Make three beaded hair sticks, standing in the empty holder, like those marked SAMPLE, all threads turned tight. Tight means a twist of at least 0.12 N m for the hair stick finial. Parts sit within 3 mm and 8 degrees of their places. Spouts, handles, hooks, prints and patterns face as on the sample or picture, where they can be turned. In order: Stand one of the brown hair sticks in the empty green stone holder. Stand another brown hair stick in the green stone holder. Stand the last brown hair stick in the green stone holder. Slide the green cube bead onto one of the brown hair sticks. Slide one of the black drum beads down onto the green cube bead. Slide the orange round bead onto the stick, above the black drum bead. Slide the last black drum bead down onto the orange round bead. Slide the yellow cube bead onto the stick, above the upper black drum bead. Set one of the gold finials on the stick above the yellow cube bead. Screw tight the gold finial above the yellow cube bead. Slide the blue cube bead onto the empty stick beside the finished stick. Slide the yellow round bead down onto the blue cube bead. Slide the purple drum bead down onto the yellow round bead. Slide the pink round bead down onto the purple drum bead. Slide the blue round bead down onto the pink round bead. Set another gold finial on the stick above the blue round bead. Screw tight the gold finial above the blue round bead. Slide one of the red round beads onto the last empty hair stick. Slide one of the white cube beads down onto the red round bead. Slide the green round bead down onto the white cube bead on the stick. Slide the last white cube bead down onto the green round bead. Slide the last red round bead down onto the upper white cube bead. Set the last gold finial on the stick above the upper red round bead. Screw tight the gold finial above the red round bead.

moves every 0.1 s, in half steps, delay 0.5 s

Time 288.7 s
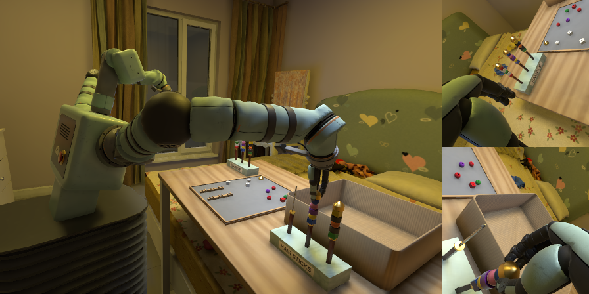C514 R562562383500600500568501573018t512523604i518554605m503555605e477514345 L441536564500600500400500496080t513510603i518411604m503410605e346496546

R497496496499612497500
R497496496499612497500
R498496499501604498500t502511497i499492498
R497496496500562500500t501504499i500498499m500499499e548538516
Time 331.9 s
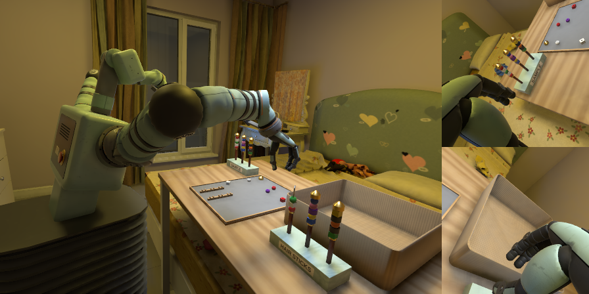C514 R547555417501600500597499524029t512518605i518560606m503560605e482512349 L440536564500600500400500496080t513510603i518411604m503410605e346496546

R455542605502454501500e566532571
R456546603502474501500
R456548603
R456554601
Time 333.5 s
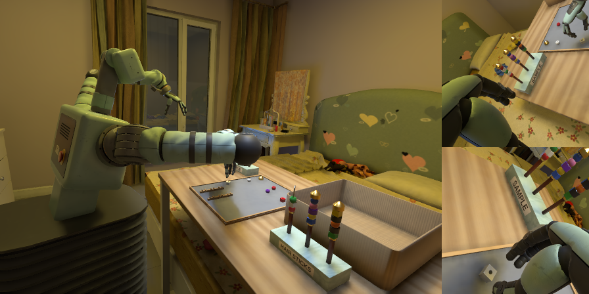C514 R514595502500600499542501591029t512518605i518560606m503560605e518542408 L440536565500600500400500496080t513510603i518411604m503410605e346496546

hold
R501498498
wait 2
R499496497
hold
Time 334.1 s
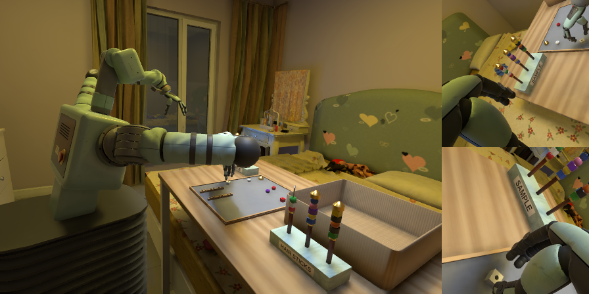C514 R513597503501600500542500591029t512518605i518560606m503560605e518543409 L440536565500600500400500496080t513510603i518411604m503410605e346496546

R499498497
R499506497
R499514497502500501500
R498524499
R499528497t500504500i500496500m500497500
R499522497t500506500i500494500m500495500
R498512499t500506500i500494500m500495500
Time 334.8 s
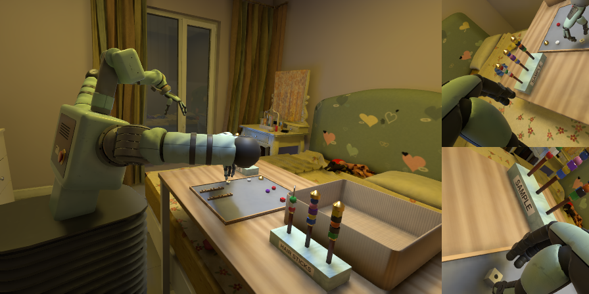C514 R513597503501600500542500591029t512518605i518560606m503560605e518543409 L440536564500600500400500496080t513510603i518411604m503410605e346496546

R498504499t500506500i500494500m500495500
Rt500506500i500494500m500495500
Rt500506500i500494500m500495500
Rt500501500i499498500m500495500
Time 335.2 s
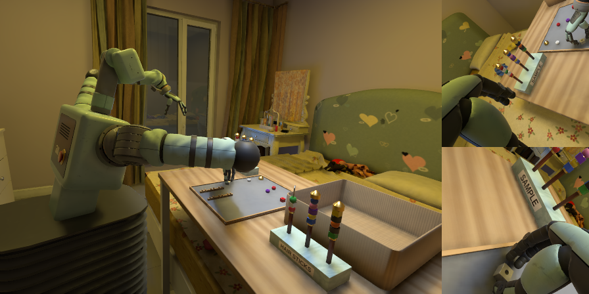C514 R513603503500600500542500591025t513520605i518558606m503558605e518547409 L440536564500600500400500496080t513510603i518411604m503410605e346496546

R499496497t500505498i499496498m500499499
R499484497499500502500t501510497i499493498m500498499
R499470497t501515495i500492497m501498498
R502452490500502500500i500492497m501497498
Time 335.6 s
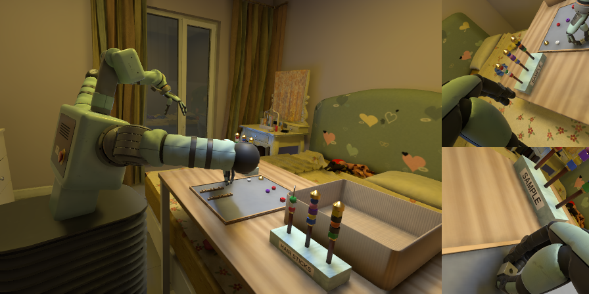C514 R513604503500600500542499591014t512526605i518551606m503553606e518548409 L440535564500600500400500496080t513510603i518411604m503410605e346496546

R508440475500504500500t501513496i499491497
R517430450500508500500m500496498
R527424429500516500500i499491497
R534424414498522499500
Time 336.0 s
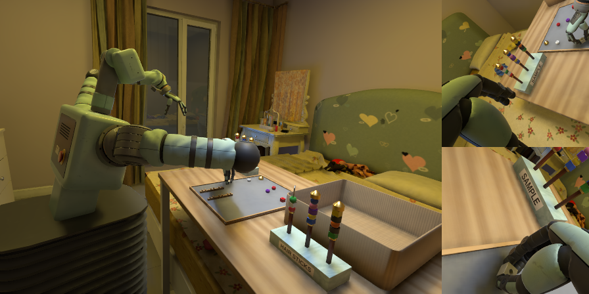C514 R513603503499600500542500591012t512526605i518550606m503552606e518547409 L440536565500600500400500496080t513510603i518411604m503410605e346496546

R535428408498526499500
R536430404499528502500
R540436402499530502500
R541440400498530499500
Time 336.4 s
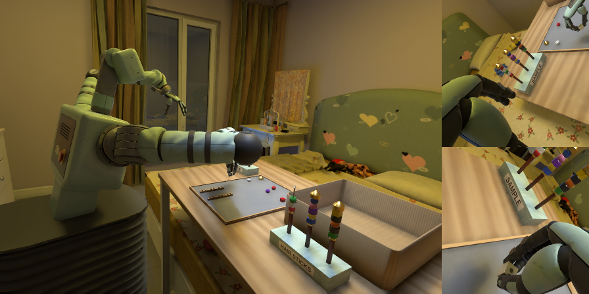C514 R516589495500600500547500588012t512527605i517550606m504552605e518539403 L440536565500600500400500496080t513510603i518411604m503410605e346496546

R540442397498526499500
R541446395497522501500
R541452395499516502500
R542456394500508500500
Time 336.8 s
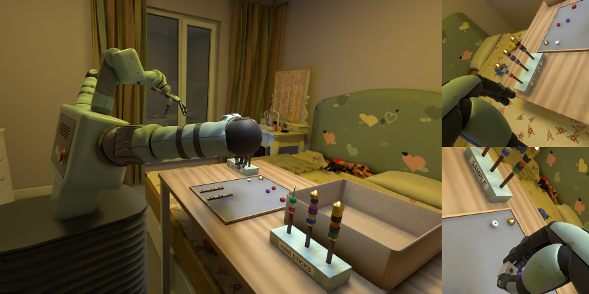C514 R524574475499600500563500577011t512527605i518550606m504552605e514528384 L440536564500600500400500496080t513510603i518411604m503410605e346496546

R542458392t503512497m500496499
R541462391e440490449
R541468391e449500458
R543474390
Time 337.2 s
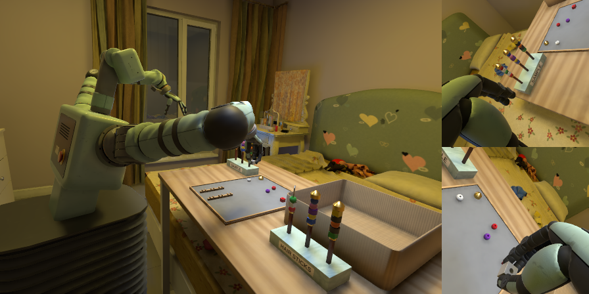C514 R533563452499600500576500565011t512527605i518550606m504552605e503520366 L440535564500600500400500496080t513510603i518411604m503410605e346496546

R543478390
R537486398
R533494412
R523500438
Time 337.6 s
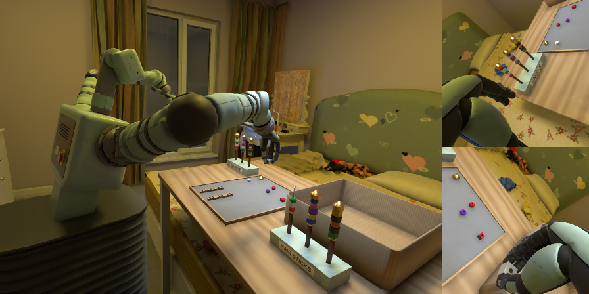C514 R542554429500600501578500563012t513527605i518550606m503552605e487515351 L440536564500600500400500496080t513510603i518411604m503410605e346496546

R513504464
R505504485
hold
hold
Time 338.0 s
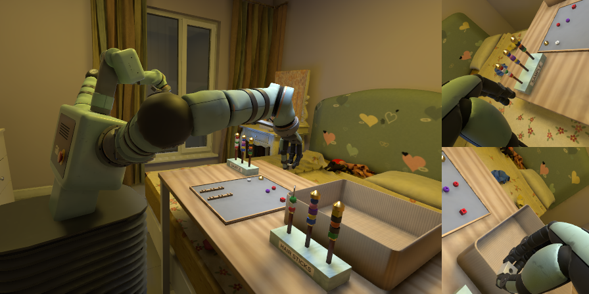C514 R551551405500600501578500563011t513527605i518550606m503552605e478515345 L440535564500600500400500496080t513510603i518411604m503410605e346496546

Rt501513496
hold
hold
R496496500
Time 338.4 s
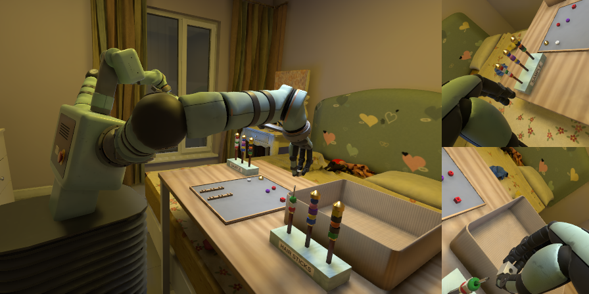C514 R554553398500600500578500563011t513527605i518550606m503552605e476516344 L440536564500600500400500496080t513510603i518411604m503410605e346496546

R495496502
hold
hold
hold
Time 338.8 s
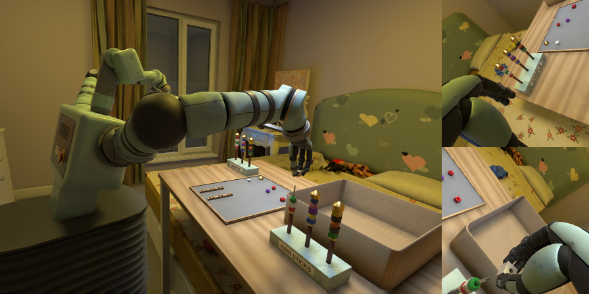C514 R554552398500600500578500563011t513527605i518550606m503552605e476516344 L440535564500600500400500496080t513510603i518411604m503410605e346496546

R497504501500506500500
R497514501500512500500
R497522501
R497526501500504500500
R498524499
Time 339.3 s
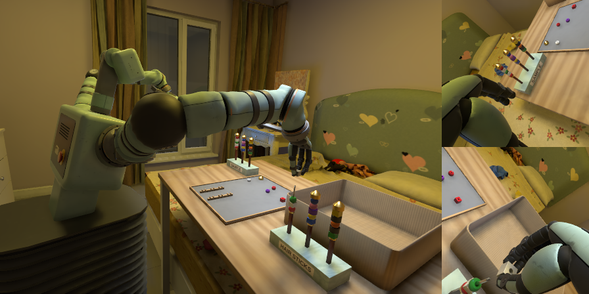C514 R554552399500600500578500563011t513527605i518550606m503552605e475516344 L440535564500600500400500496080t513510603i518411604m503410605e346496546

R496518498
R496522498e504508500
R497528501
R497530501
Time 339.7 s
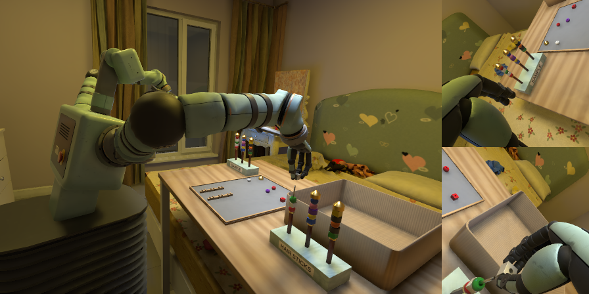C514 R554556399500600500581500559011t513527605i518550606m503552605e475515343 L440535564500600500400500496080t513510603i518411604m503410605e346496546

R498526499t500509497i500493498m500498499
R498516499t500503499i500498499m500499499
Rt500499500i500501500m500501500
R497498501i500502500m500501500
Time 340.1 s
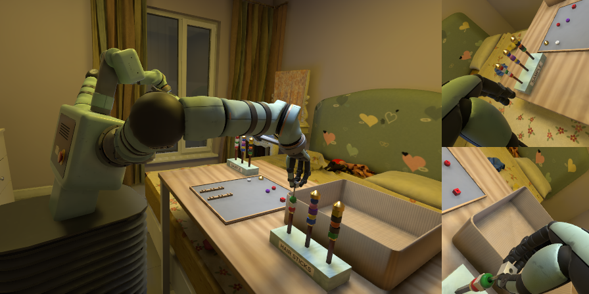C514 R554562399499600500582500558011t513527605i518550606m503552605e475516343 L440536564500600500400500496080t513510603i518411604m503410605e346496546

Rt501498500i500502500m500502500
Rt500498500i500502500m500503500
Rt500495500i500506500m500505500
Rt500494500i500507500m500506500
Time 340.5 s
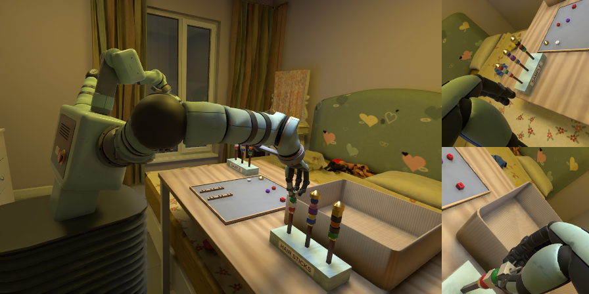C514 R554568399499600500582500558012t512526605i518550606m503552605e475516343 L440535564500600500400500496080t513510603i518411604m503410605e346496546

Rm500504500
hold
Rt500500499
hold
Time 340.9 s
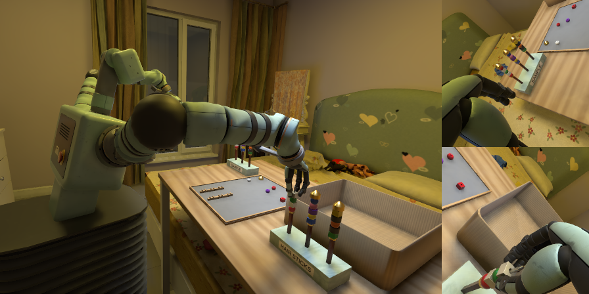C514 R554568399499600500582500558017t513524605i518553606m503554605e476516343 L440535564500600500400500496080t513510603i518411604m503410605e346496546

hold
R496482498
R496466498501500498500t500498500i500501499m500501500
R497450501
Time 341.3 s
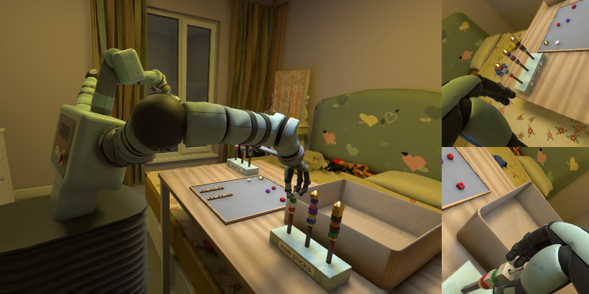C514 R554568399499600500582500558028t512519605i518560606m503560605e476516343 L440535564500600500400500496080t513510603i518411604m503410605e346496546

R498440508m500501500
R502450534
R504468566
R508488595498502499500
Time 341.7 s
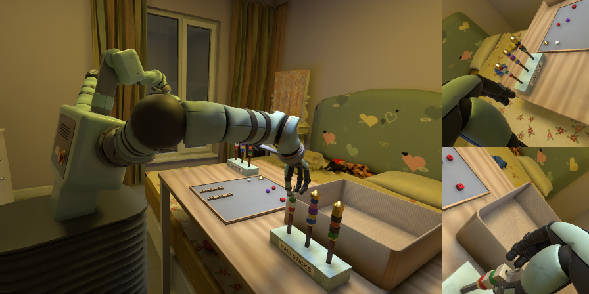C514 R554566399500600500582500558028t512519604i518560606m503560605e475516343 L440536564500600500400500496080t513510603i518411604m503410605e346496546

R510502615
R511516622
R509526621501502498500
R508534619
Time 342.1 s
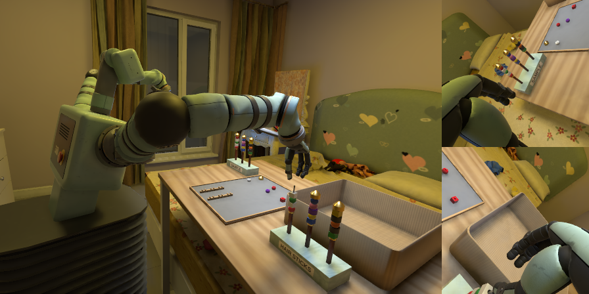C514 R554556404500600500582500558030t512518604i518561605m503561605e477515344 L440535564500600500400500496080t513510603i518411604m503410605e346496546

R510540615503502499500e570528582
R509546613e564528590
R509552613e556532593
R508558610
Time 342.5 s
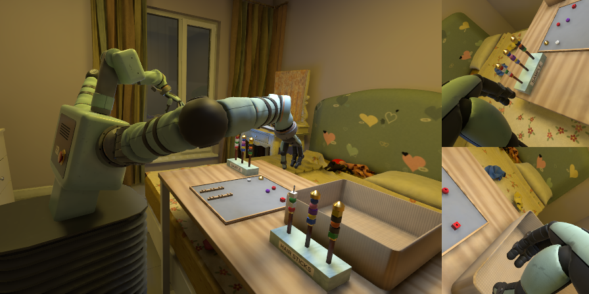C514 R557558430500600499582501557031t512518604i518561605m503561605e492517355 L440536564500600500400500496080t513510603i518411604m503410605e346496546

R508560605
R508566604
R508570599
R507570588
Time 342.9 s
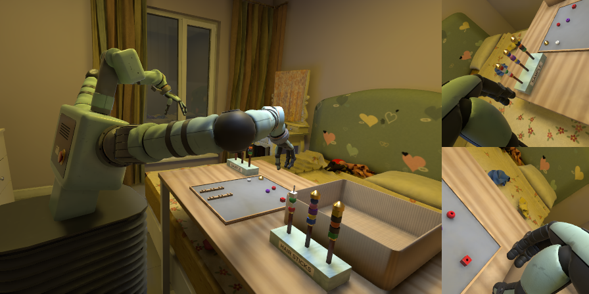C514 R560568455500600500583501556031t512518604i518561605m503561605e507523372 L440535564500600500400500496080t513510603i518411604m503410605e346496546

R505564573
R504548548
R503530526
R501514507
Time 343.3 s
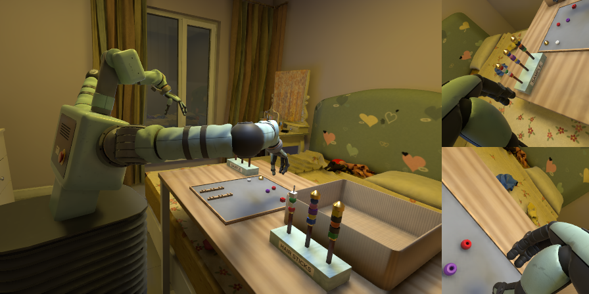C514 R563583480499600500583501556031t512518604i518561605m503561605e517532393 L440536564500600500400500496080t513510603i518411604m503410605e346496546

hold
R499498497
hold
hold
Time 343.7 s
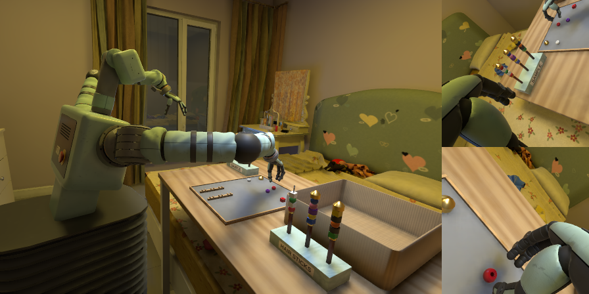C514 R564595494500600500583500556031t512518604i518561605m503561605e518541410 L440536565500600500400500496080t513510603i518411604m503410605e346496546

R499504497498500499500
R502514496
R501524498
R499530497t500502500i500498500m500497500
R499524497t500505500i500496500m500495500
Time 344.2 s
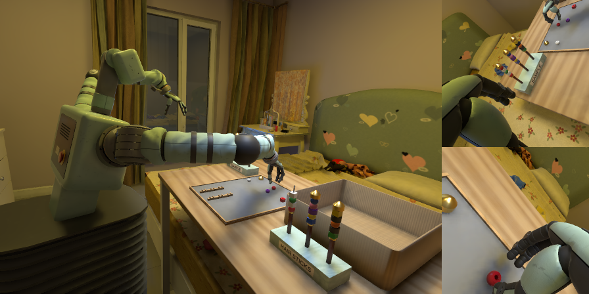C514 R564597495500600500583500556031t512518604i518561605m503561605e518542412 L440536564500600500400500496080t513510603i518411604m503410605e346496546

R499512497m500495500
R496504498t500504500i500496500m500495500
Rt500503500i500496500m500495500
Rt500503500m500495500
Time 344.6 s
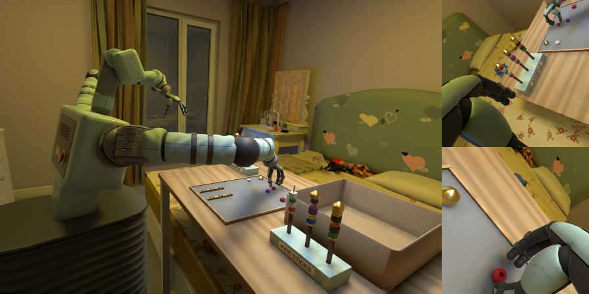C514 R565601495500600499583500556031t512518604i518561605m503561605e518544413 L440536564500600500400500496080t513510603i518411604m503410605e346496546

Rt500503500i500496500m500495500
Rt500503500i500496500m500495500
Rt500499500m500495500
R499498497t500502500i499500500m500499500
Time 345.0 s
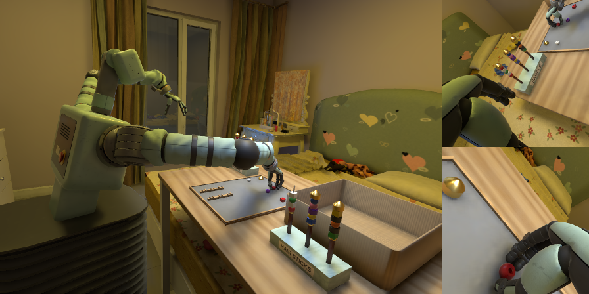C514 R565605494500600499583500556020t513523604i518556605m503555605e518546413 L440536564500600500400500496080t513510603i518411604m503410605e346496546

Rt501507498i499498499m500499499
Rt501512497i499496499m500499499
R499498497i500495498m501498498
Rt501511497i500493498m501496498
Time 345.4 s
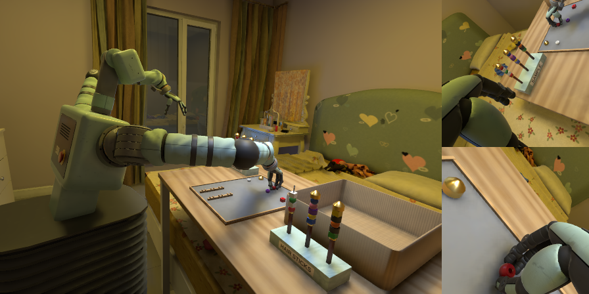C514 R565605494501600499583500556014t513524605i518552605m503550606e518546413 L440536564500600500400500496080t513510603i518411604m503410605e346496546

Rt500510497
R499490497
R499478497e500486504
R498460495500502500500
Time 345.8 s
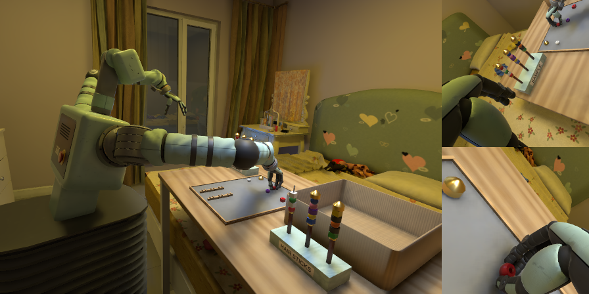C514 R565605494500600499583500556012t513526604i517552605m503549605e518546413 L440536564500600500400500496080t513510603i518411604m503410605e346496546

R496442485
R493428463500510500500
R492420438500522500500
R491418421502532501500
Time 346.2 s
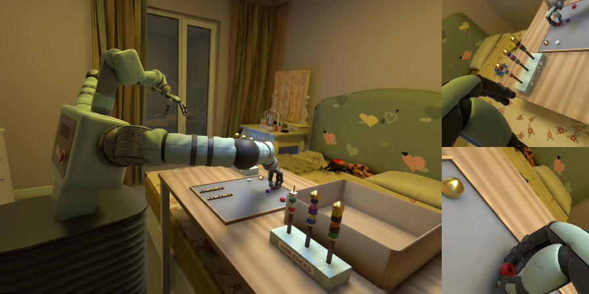C514 R565604494500600499583500556012t513526604i518552605m504549605e518546413 L440536564500600500400500496080t513510603i518411604m503410605e346496546

R490420409500538500500
R488422404499542502500
R487428401499546502500
R489432397499544502500
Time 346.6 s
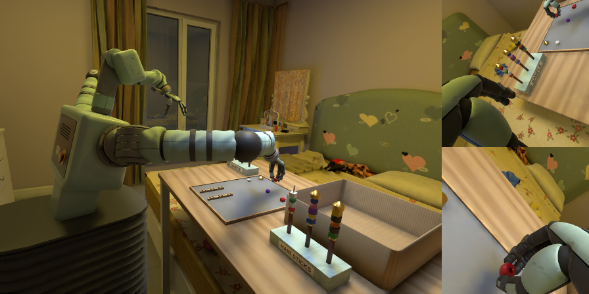C514 R564591488501600499586500551012t513526604i518552605m504549605e518539408 L440536565500600500400500496080t513510603i518411604m503410605e346496546

R488436395499538502500
R487442392500528500500
R488446390498516499500
R487450388497508501500
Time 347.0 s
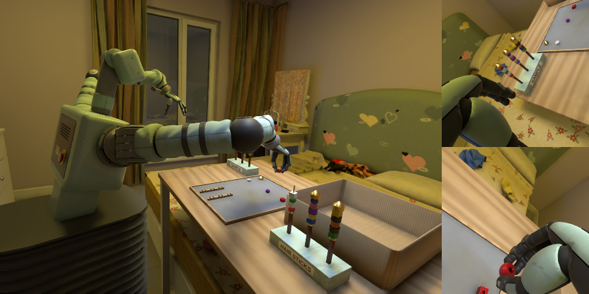C514 R562574469500600500597500523012t513526604i518552605m504549605e516528393 L440535564500600500400500496080t513510603i518411604m503410605e346496546

R488456386
R489462384
R487468383
R487476388499500502500
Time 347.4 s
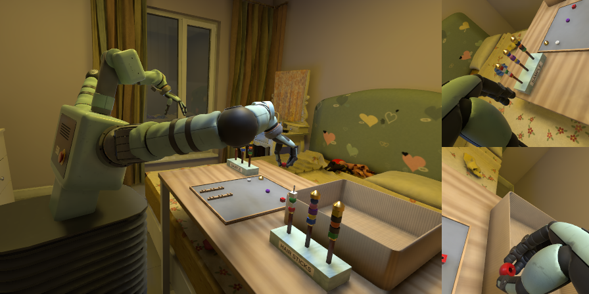C514 R559562445501600501600499499012t513526604i518552605m504549605e509521377 L440536564500600500400500496080t513510603i518411604m503410605e346496546

R486486398e439504447
R489496420
R494502448
R497504474
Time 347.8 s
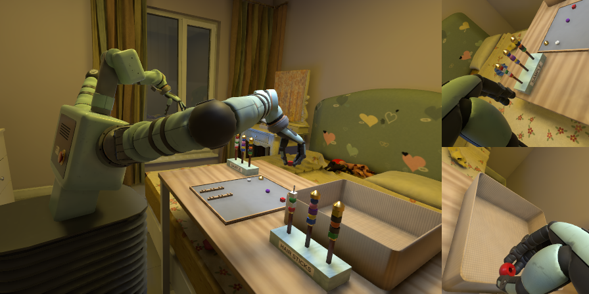C514 R556553420501600500600499497012t513526604i518552605m504549605e496518359 L440535564500600500400500496080t513510603i518411604m503410605e346496546

R497502492
R498498499
hold
hold
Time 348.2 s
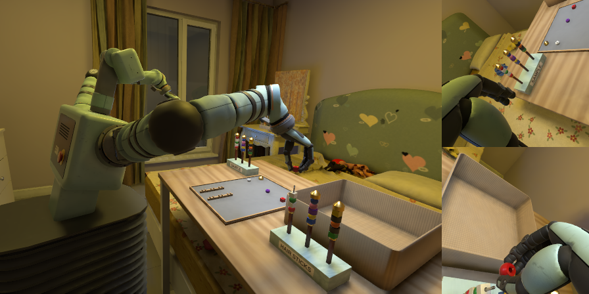C514 R554551400500600501600500497012t513526604i518552605m504549605e482518346 L440535564500600500400500496080t513510603i518411604m503410605e346496546

hold
hold
R497496501
hold
hold
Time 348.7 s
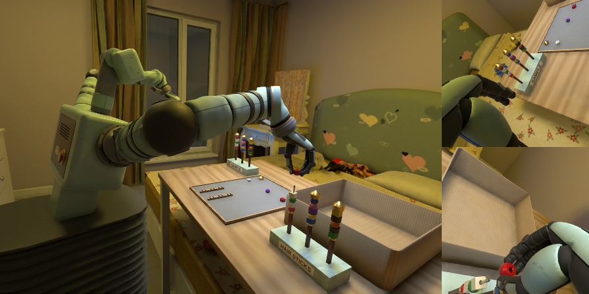C514 R554552398500600500600500497012t513526604i518552605m504549605e479518345 L440536564500600500400500496080t513510603i518411604m503410605e346496546

hold
R496508498
R495520497
R495528497
R496530498
R498524499t502510497m500496499
R498518499
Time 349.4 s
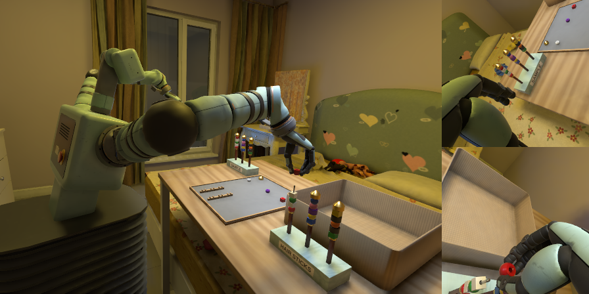C514 R554553399500600500600500497012t513526604i518552605m504549605e479518345 L440535564500600500400500496080t513510603i518411604m503410605e346496546

R500520500
R499522502t501507498i500495498m500497499
R499514502t500503500i500498500m500499500
R498506499t499500500i500501500m500501500
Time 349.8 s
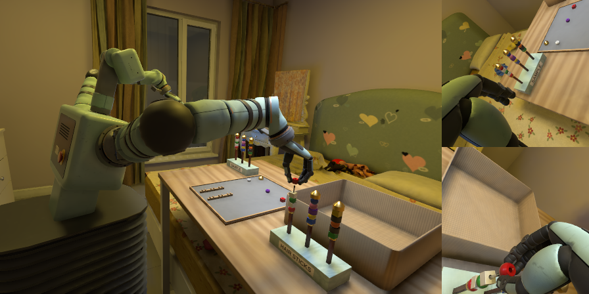C514 R553559398500600500600500497012t513526604i518552605m504549605e478518344 L440535564500600500400500496080t513510603i518411604m503410605e346496546

Rt500499500i500501500m500502500
Rt500498500i500502500m500502500
Rt500498500i500503500m500503500
Rt500495500i500506500m500507500
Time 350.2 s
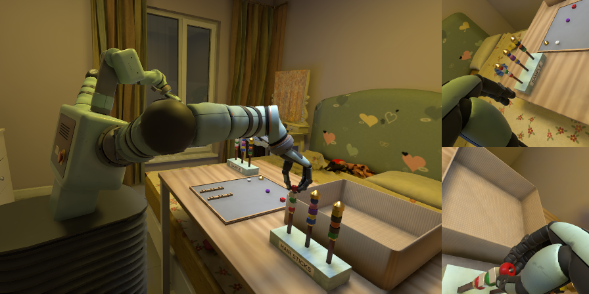C514 R554564399500600500600500497012t513526604i518552605m504549606e479518344 L440536564500600500400500496080t513510603i518411604m503410605e346496546

Rt500494500i500506500m500509500
hold
hold
R498482499m500502499
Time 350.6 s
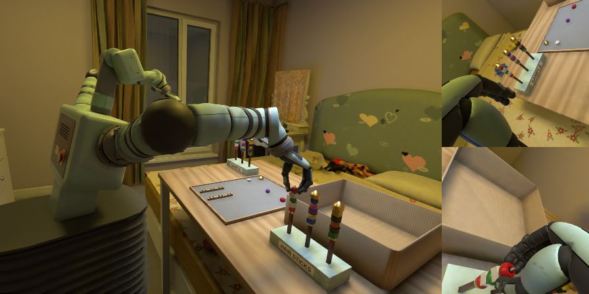C514 R554565398500600500600500497017t513524604i518554605m503552606e479518344 L440535564500600500400500496080t513510603i518411604m503410605e346496546

R497468501501500498500t500499500i499502500
R497460505t500497500i499504500m500503500e507506503
R498462514m500503500
R498476541i500502500
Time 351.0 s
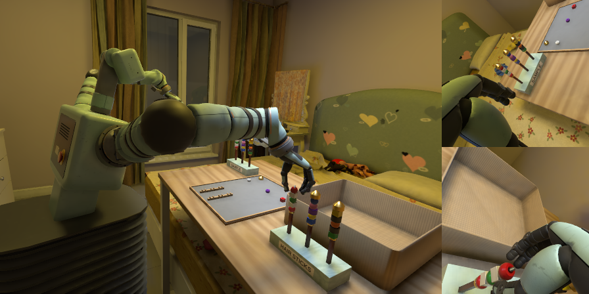C514 R554565398500600500600500497029t513518604i518560605m503560606e479518344 L440536564500600500400500496080t513510603i518411604m503410605e346496546

R498492570
R498508597
R498520612
R498526616
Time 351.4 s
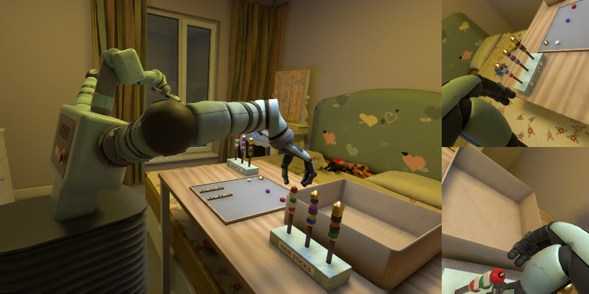C514 R554559399500600501600500497034t513516604i517563605m503563605e479518344 L440536564500600500400500496080t513510603i518411604m503410605e346496546

R497528614
R497530614
R497530614e560510597
R497532614501498498500
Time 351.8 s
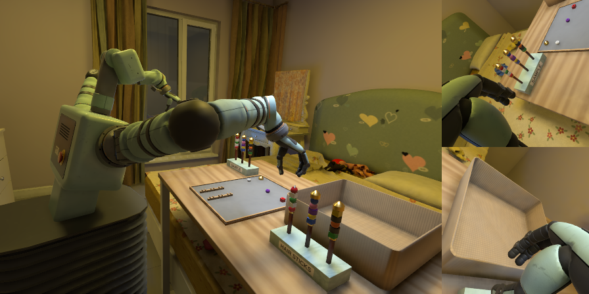C514 R554559417500600500600500497036t513515604i518564605m503564605e489518351 L440535564500600500400500496080t513510603i518411604m503410605e346496546

R497532614501496498500
R496534611500490500500
R498536612500484500500
R499536610503480499500
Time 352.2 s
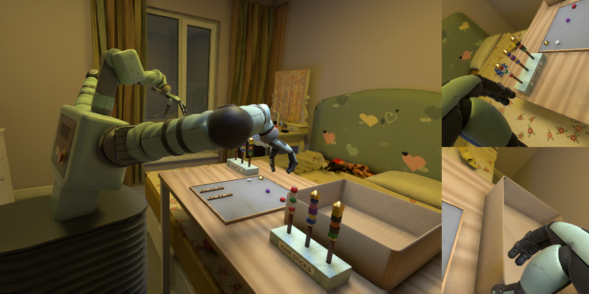C514 R555566442500600500600500497036t513515604i518564605m503564605e505520369 L440536564500600500400500496080t513510603i518411604m503410605e346496546

R499536610503478499500
R499536610501478498500
R499538610501478498500
R499540610503478499500
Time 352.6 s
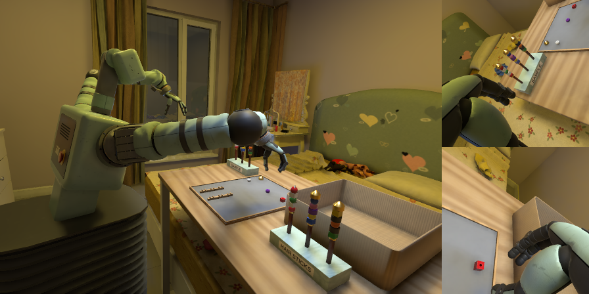C514 R554574468500600499600500502036t513515604i518564605m503564605e515524391 L440536564500600500400500496080t513510603i518411604m503410605e346496546

R500540608503480499500
R500538598502484496500
R501534582502488496500
R500526555
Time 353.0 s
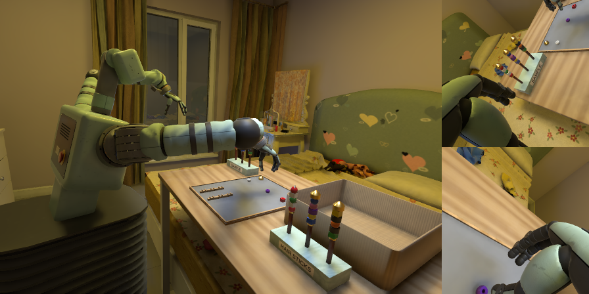C514 R555583493499600499598501518037t513515604i518564605m503564605e517531413 L440536564500600500400500496080t513510603i518411604m503410605e346496546

R502516529
R502506510
hold
hold
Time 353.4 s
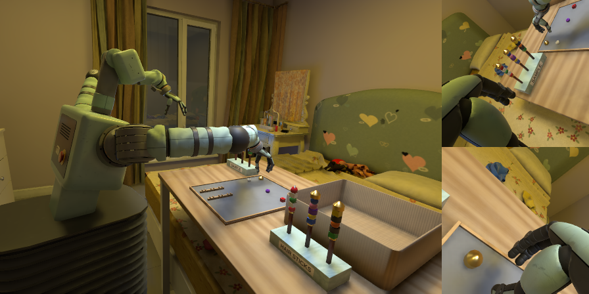C514 R555593517500600499595501530037t513515604i518564605m503564605e513540435 L440536565500600500400500496080t513510603i518411604m503410605e346496546

hold
hold
hold
R500496496
